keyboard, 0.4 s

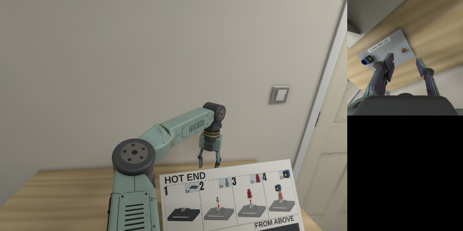R 151 441 571, 0 100 -1, -92 0 40, 55. Base. Camera 1373, 0 34 94, 100 0 0

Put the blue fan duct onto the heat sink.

> d95 r1 s15 q16
